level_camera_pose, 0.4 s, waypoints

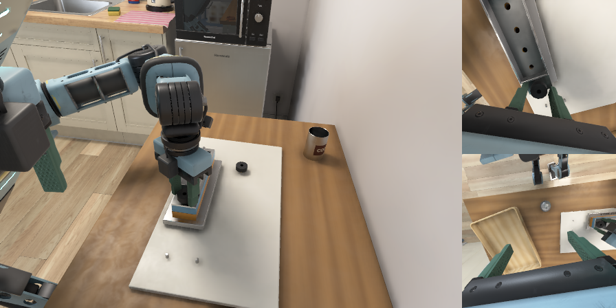R -169 210 162, 0 100 0, 0 0 100, 110. L -73 440 441, 0 100 0, 75 0 -66, 40. Base. Camera 529, 3 60 80, 100 -5 0
R458552291500600500500500600110 L482610360500600500575500434040 B500500500

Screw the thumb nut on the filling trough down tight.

R458553291 L482610360500600500599500512045
